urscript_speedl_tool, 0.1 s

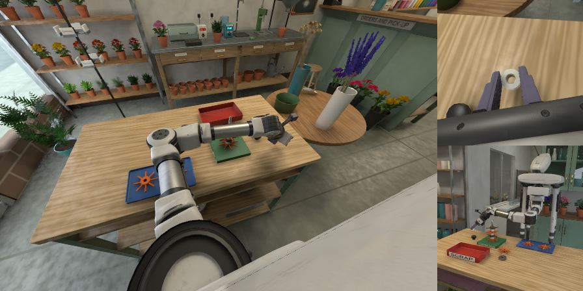R 302 496 489, 54 71 45, 63 0 -77, 27. Base. Camera 560, 0 75 66, 100 0 0

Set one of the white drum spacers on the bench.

speedl(in_tool([-0.081, 0.002, 0.087, 0.00, 0.00, 0.00]), a=5)
rq_move(252)
set_base([0.000, 0.000, 0.00])
